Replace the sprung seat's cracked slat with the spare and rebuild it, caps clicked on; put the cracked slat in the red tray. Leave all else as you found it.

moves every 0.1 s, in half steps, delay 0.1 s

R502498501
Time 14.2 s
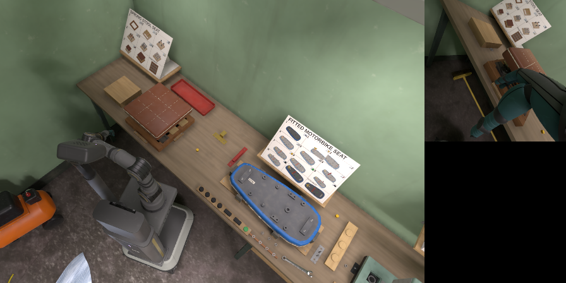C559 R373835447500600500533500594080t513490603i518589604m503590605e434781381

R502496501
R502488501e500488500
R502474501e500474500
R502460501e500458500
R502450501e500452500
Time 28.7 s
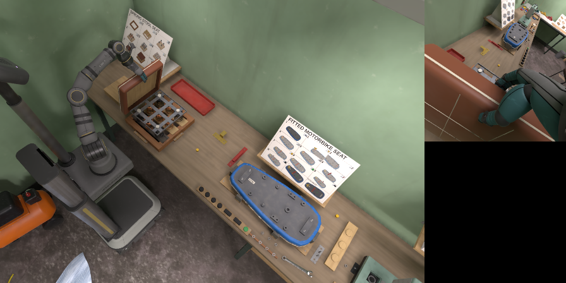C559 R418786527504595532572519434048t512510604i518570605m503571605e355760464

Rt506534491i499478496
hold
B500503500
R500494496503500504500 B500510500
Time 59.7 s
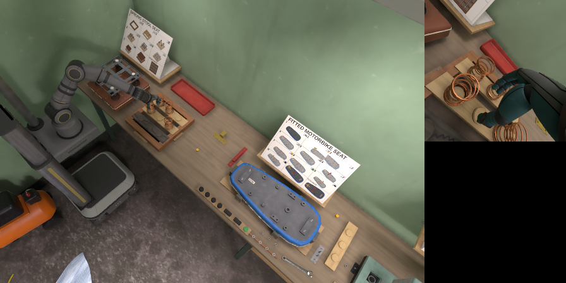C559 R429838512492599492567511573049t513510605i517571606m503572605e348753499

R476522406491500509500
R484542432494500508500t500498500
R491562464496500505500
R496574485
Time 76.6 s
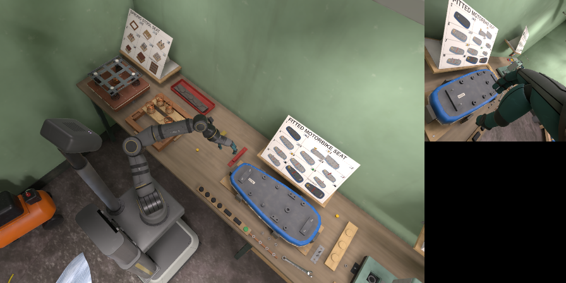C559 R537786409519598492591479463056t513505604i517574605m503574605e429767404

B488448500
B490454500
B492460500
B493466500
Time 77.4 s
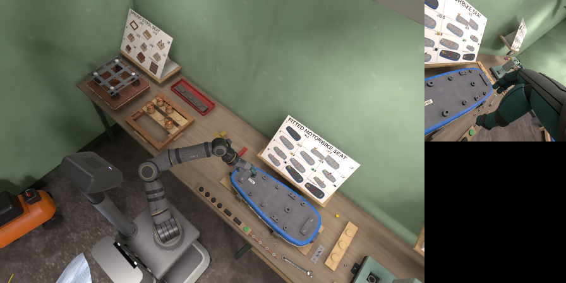C559 R556786382519598492591479463056t513505604i517574605m503574605e449767374

B499496500
B500493499
B500486499
B500478500
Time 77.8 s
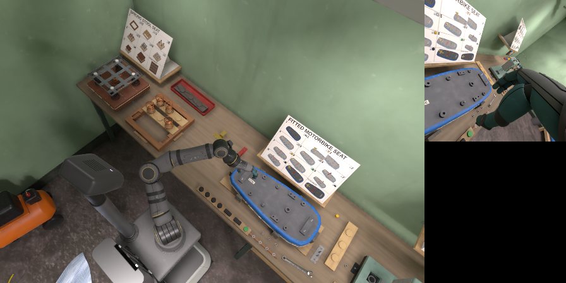C559 R558786380519598492591479463056t513505604i517574605m503574605e451767372

B500470500
B500463500
B500456499
B500450499
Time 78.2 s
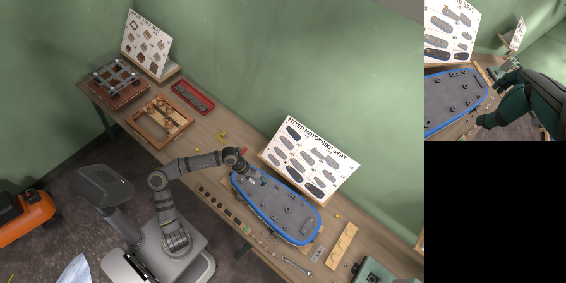C559 R568786370519598492591479463056t513505604i517574605m503574605e460767364

B500445499
B500441500
B500436499
B500432499
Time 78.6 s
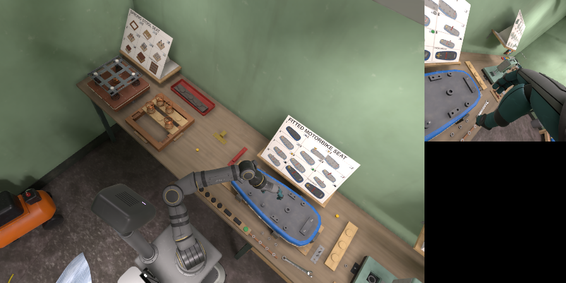C559 R585786354519598492591479463056t513505604i517574605m503574605e476767348

B500429499
B500428499
B500426499
B500426499
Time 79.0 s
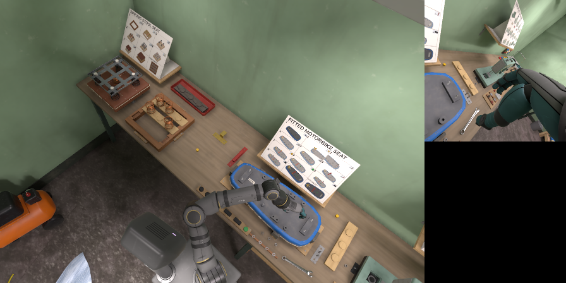C559 R608786333519598492590479463056t513505604i517574605m503574605e498767328

B500426499
B500428499
B500429500
B500432500
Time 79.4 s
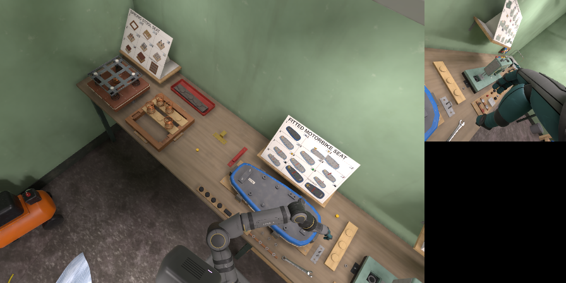C559 R630786311519598492590479463056t513505604i517574605m503574605e521767307

B500436499
B500440499
B500445499
B500451499
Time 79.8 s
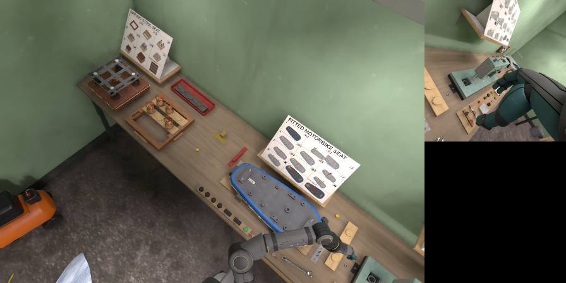C559 R650786292519598492590479462056t513505604i517574605m503574605e541767288

B500457499
B500463500
B500470500
B500477500
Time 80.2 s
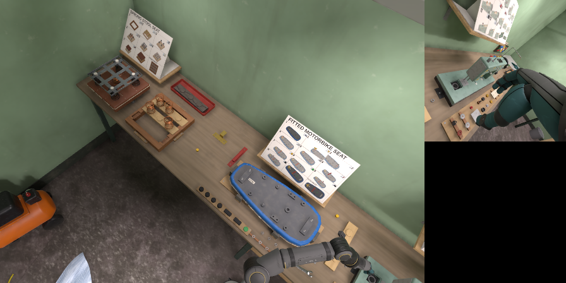C559 R663786280519598492590479462056t513505604i517574605m503574605e554767275

B500485500
B500493500
B505496500
B515494500
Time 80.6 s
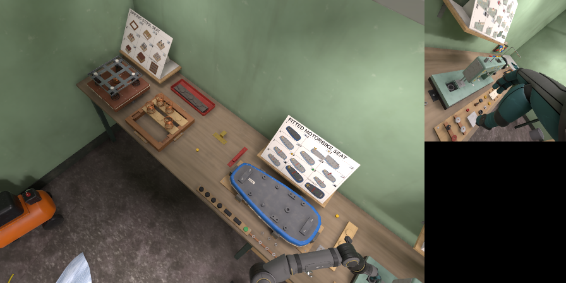C559 R666786276519598492590479462056t513505604i517574605m503574605e559767270

B529489500
B541484500
B550480500
B555478500
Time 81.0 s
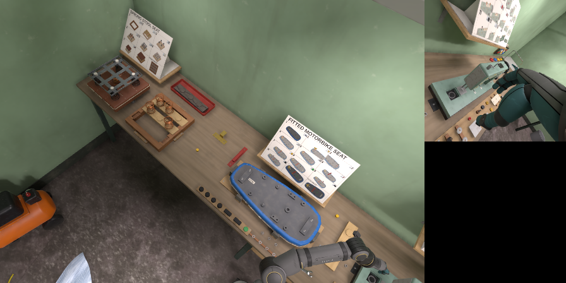C559 R679786283519598492590479462056t513505604i517574605m503574605e570767275

B556478500
B552479500
B545482500
B534486500
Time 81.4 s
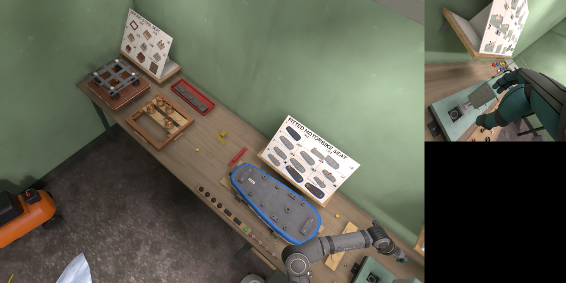C559 R702786293519598492590479462056t513505604i517574605m503574605e592767285

B520492500
hold
hold
hold
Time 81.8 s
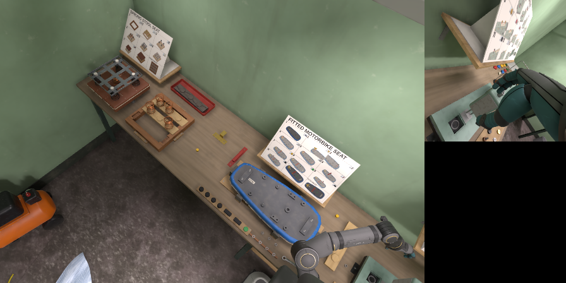C559 R709786296519598492590479462056t513505604i517574605m503574605e602767289

hold
hold
hold
R506512512503504504500
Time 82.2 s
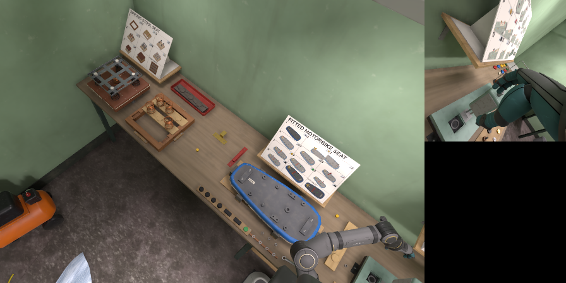C559 R709786296519598492590479462056t513505604i517574605m503574605e602767289

R509528527506510510500
R518550546512518517500
R523566562514522522500
R525578572516526526500
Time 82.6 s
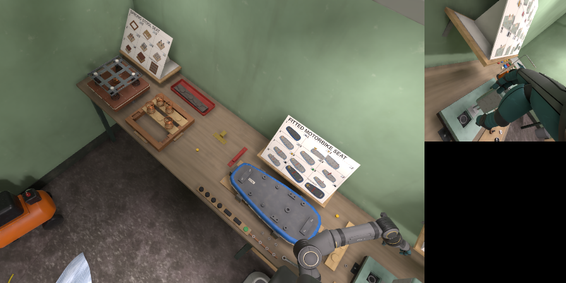C559 R710792301512599495588487455056t513505604i517574605m503574605e606768291

R526584575517526528500
R525588572519528529500
R524590565520528527500
R520590554516522523500
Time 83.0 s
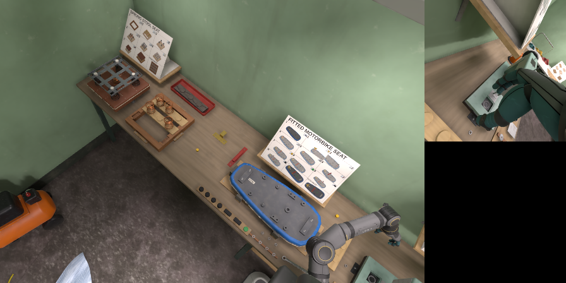C559 R714807315495600505580507440056t513505604i517574605m503574605e621772295

R516588545512516517500e554540508
R510588534e528544511
R508590526505504504500
R506592516
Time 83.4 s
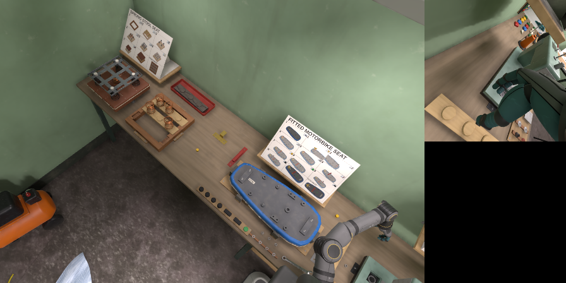C559 R716824323486598512572518434056t513505604i517574605m503574605e632779296

R506592512
R504592506
R502592505
R502592505e500548509
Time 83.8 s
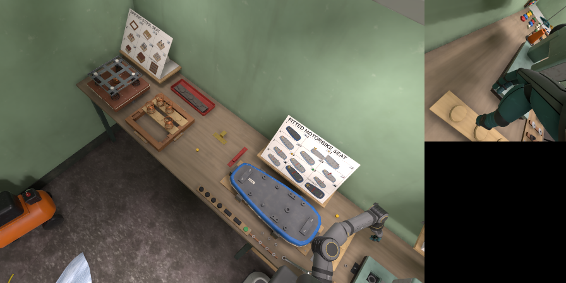C559 R717841325485598512572519433056t513505604i517574605m503574605e633786298

R502588505
R502576505
R503558504
R502534501
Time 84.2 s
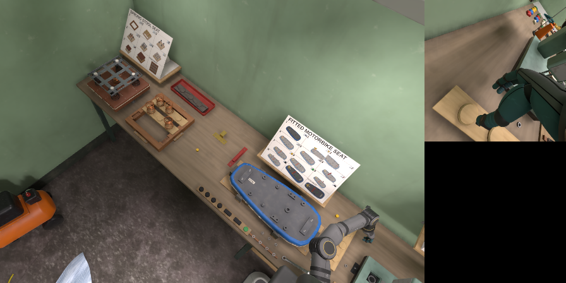C559 R717856327485598513572519433056t513505604i517574605m503574605e634794300

hold
hold
hold
hold
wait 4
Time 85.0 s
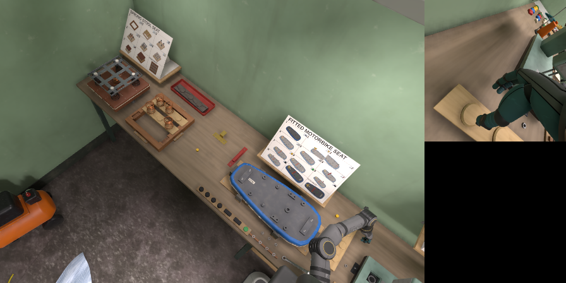C559 R717859327486598513572519433056t513505604i517574605m503574605e634796300

R486506489
R473512478
R459518469500498500500
R456520468
R454522467
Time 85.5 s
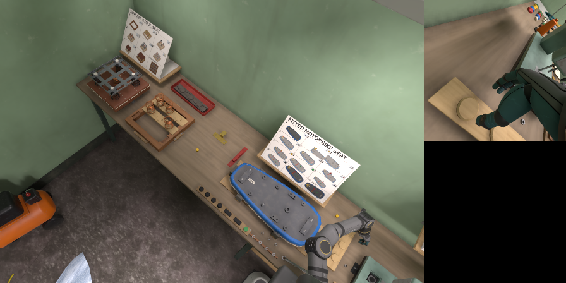C559 R713861324486598513572519434056t513505604i517574605m503574605e629795301

R454522467
R454522467500498500500
R456524468e452500499
R466524473
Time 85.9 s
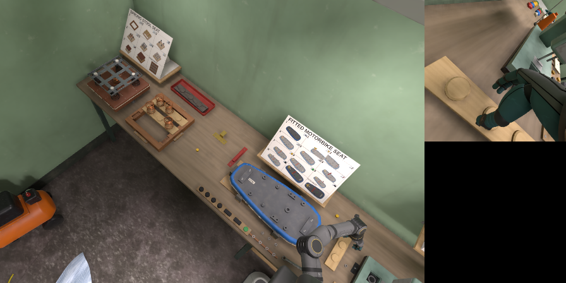C559 R704865318486598513573519435056t513505604i517574605m503574605e619793301

R476524480
R489524490
R495522496
R501516498
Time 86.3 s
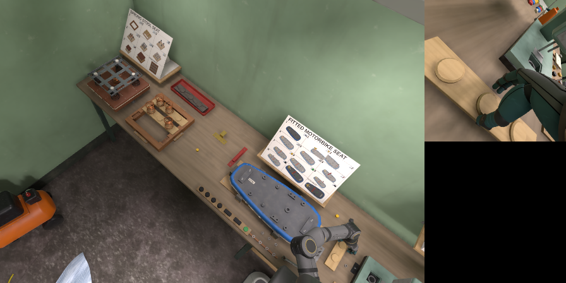C559 R699870314486598513573519435056t513505604i517574605m503574605e613794301

hold
hold
Rt500503500i500497500m500497500
Rt500506500i500495500m500495500
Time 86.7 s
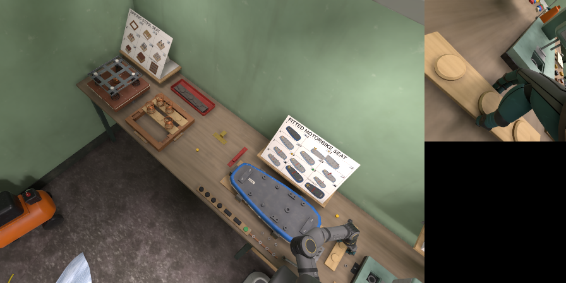C559 R699871314486598513573519435056t513504604i517574605m503573605e614795301

Ri500495500m500495500
Rt500506500i500495500m500495500
Rt500506500i500495500m500499500
Ri501500500
Rt500508500i500496500m500497499
Rt501522497i500487498m500492498
Rt503534493i499478496m500488498
Rt503536491i499477495m500488497
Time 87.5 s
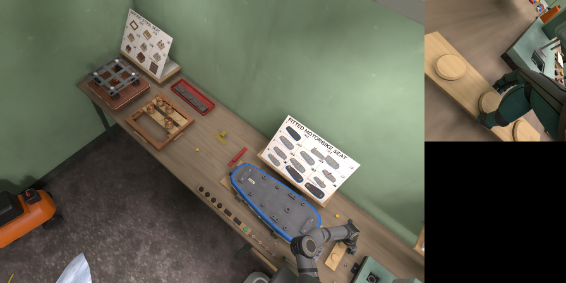C559 R699871314486598513573520435046t513508604i518567605m503568605e614795301

Rt503537490i499476494m500487497
Rt503538489m500487497
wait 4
R500490500
R498478499
R500462500
R498450499
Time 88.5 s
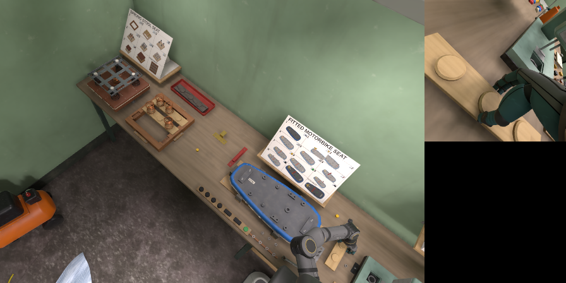C559 R699870314486598513573519435045t512509605i517567605m503567605e613794301

R498430499
R496410500e482464491
R496396500
R496392500
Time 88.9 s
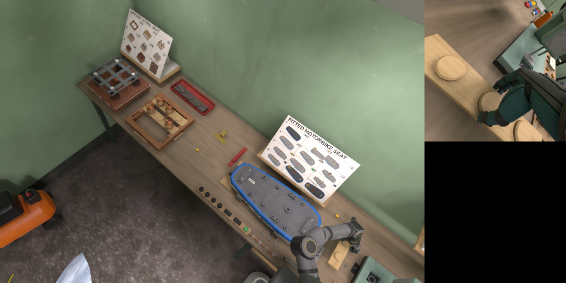C559 R698859314486598513573519435045t512509605i517567605m503567605e611788300

R496390500
R494392499
R486394502e485464484
R477400502500498500500
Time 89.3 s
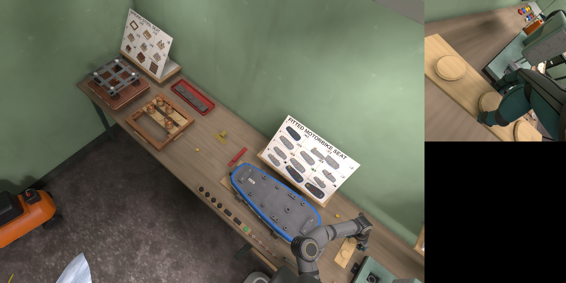C559 R697839315486598513573519435045t512509605i517567605m503567605e609780297

R474424503500488500500
R476450504500476500500
R480474504499464502500
R485486504499456502500
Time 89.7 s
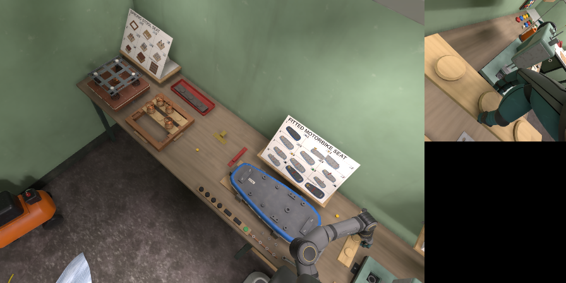C559 R693824315486598512578519440045t512509605i517567605m503567605e605774294

R488490501500454500500
R488492501500454500500
R488492503500456500500
R488492503500454500500e484474477
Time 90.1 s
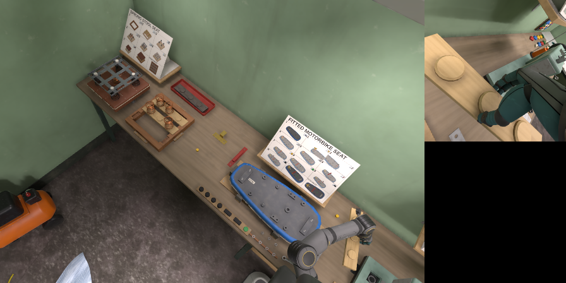C559 R690822316483598507591519464045t512509605i517567605m503567605e601768289

R488494503500454500500e485472475
R486494502500454500500
R485494504500456500500
R483494503500456500500
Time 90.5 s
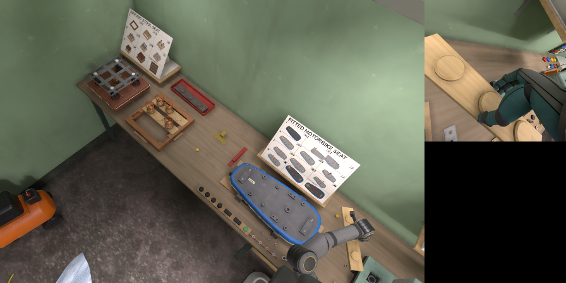C559 R687821316481598502598519491045t512509605i517567605m503567605e598763285

R483496503500454500500
R483496503500454500500
R482498505500454500500
R480498504500456500500
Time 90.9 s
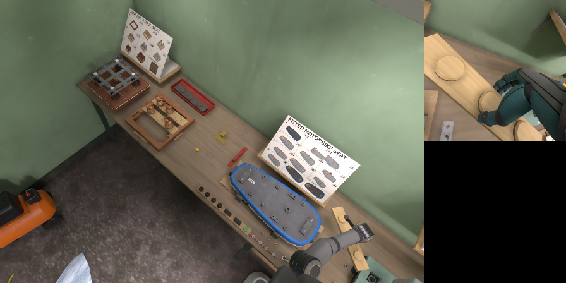C559 R684821317482598496596519519045t512509605i517567605m503567605e598756278

R480498504500454500500
R480498504500454500500
R480498504500454500500
R480498504501456503500e522472464
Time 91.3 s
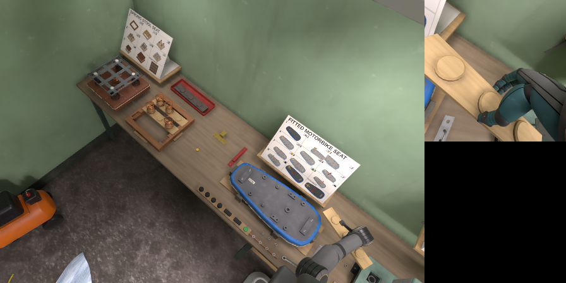C559 R680821318484598491587519546045t512509605i517567605m503567605e600749271

R482498505501460503500e523476467
R485498504500464500500
R490498502500474500500
R493498501500482500500
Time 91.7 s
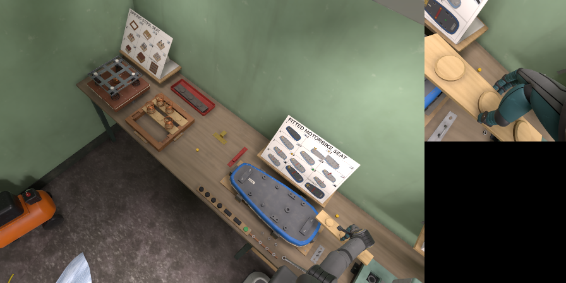C559 R677820319486598487572519567045t512509605i517567605m503567605e604744265

hold
hold
hold
hold
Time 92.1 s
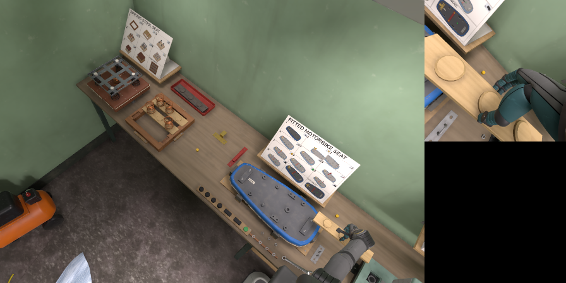C559 R675820319487598486566519572045t512509605i517567605m503567605e605743262

B492503501
B479507502
B465512502
B454516503
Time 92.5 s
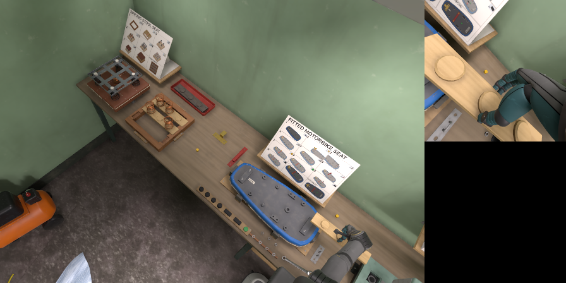C559 R670821317487598486566519572045t512509605i517567605m503567605e602743261

B447519504
B445520504
B447519504
B454516504
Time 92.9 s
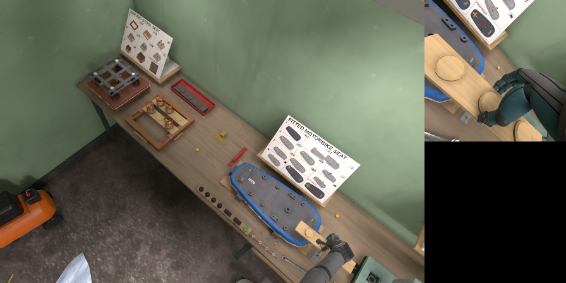C559 R648820306488598486566519573045t512509605i517567605m503567605e581743251

B464512503
B478508502
hold
B500503500
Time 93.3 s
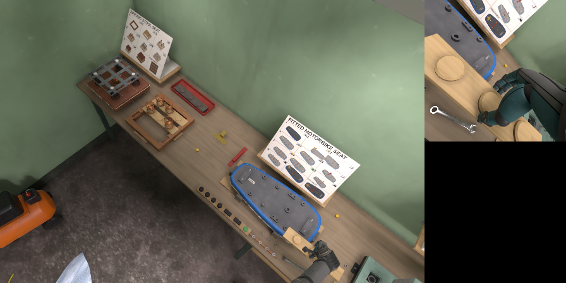C559 R634820300488598486565518574045t512509605i517567605m503567605e567743243

B501505500
B501509500
B500513500
B500517500
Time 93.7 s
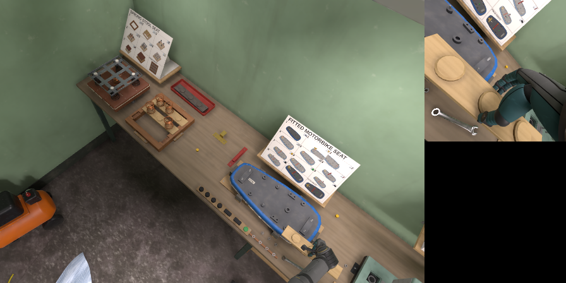C559 R633820302488598486565519574045t512509605i517567605m503567605e565743244

B500520500
Rt502537489m501487497 B501524500
B501527500
B500531501
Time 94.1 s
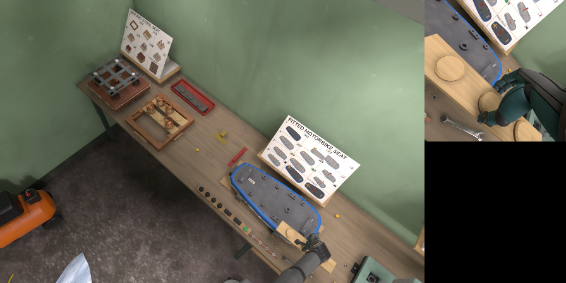C559 R627820309488598486565519574045t512509605i517567605m503567605e559743250

B500534501
B501537500
B501540500
B500543501
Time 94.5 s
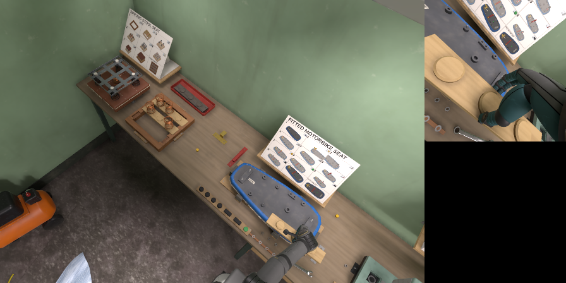C559 R616820319488598486565519574045t511509604i517567605m504568605e549743260

B500546501
B501549500
B501552500
B501555501
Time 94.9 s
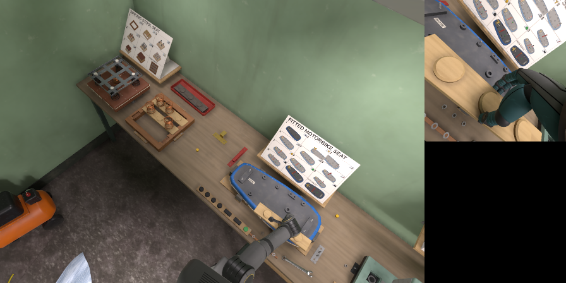C559 R601820333488598486565519574045t511509604i517567605m504568605e535743273

Rt505537489 B501557501
B501559501
B500562501
B500564501
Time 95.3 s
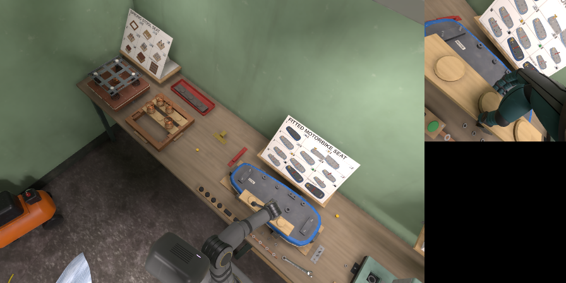C559 R583820350488598486565519574045t512509605i517567605m504568605e517743289

B501566501
B501568501
B501570500
B501571500
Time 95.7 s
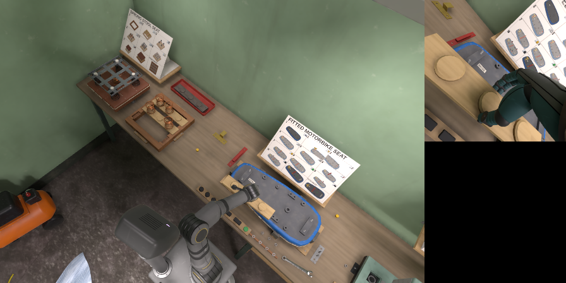C559 R562820369488598486564519574045t512509605i517567605m504567605e496743308

B501573501
B501574501
B501575501
B501576501
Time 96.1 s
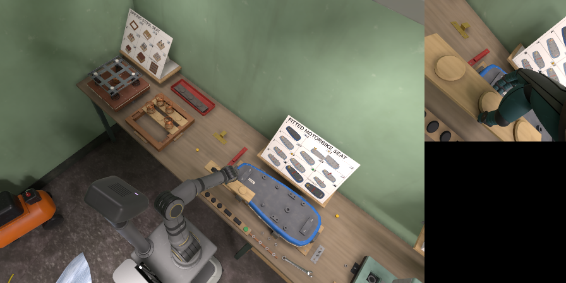C559 R539820390488598486564519574045t512509605i517567605m504567605e474743329

B501577501
B501578501
B501579501
B501579501
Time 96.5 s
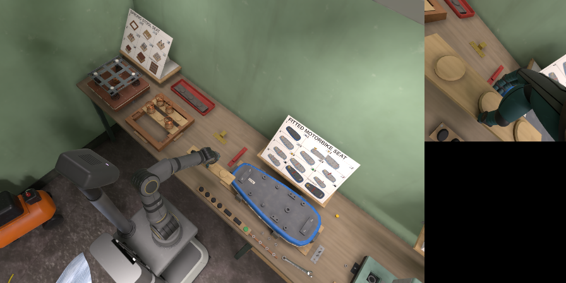C559 R515820413488598486564519575045t512509605i517567605m504567605e450743351

B501579501
B501579501
B501579501
B501578501
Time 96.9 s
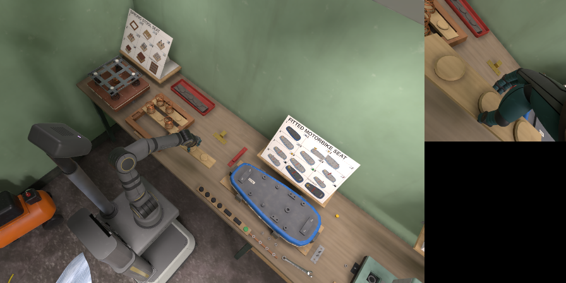C559 R490820435488598486564519575045t512509605i517567605m504567605e425743374

B501578501
B501578501
B501577501
B501575501
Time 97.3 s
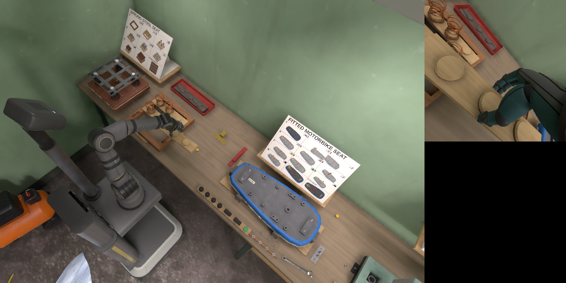C559 R465820458488598486564519575045t512509605i517567605m504567605e401743396

B501574501
B501573501
B501572501
B501571501
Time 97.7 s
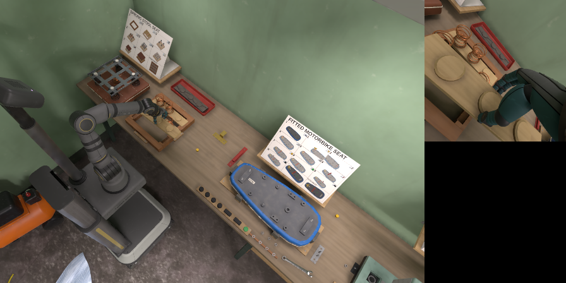C559 R442820479488598486563519575045t512509605i517567605m504567605e377743417

B501569501
B501567501
B500565501
B500563500
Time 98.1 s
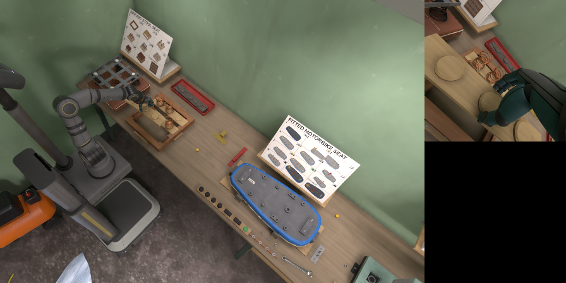C559 R420820499488598486563519575045t512509605i517567605m504567605e355743437

B501560500
B501558501
B501555501
B501553501
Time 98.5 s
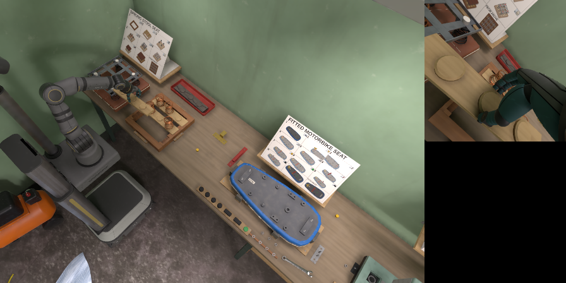C559 R401820516488598485563519575045t512509605i517567605m504567605e336743454

B501550501
B500547500
B500544500
B501542501
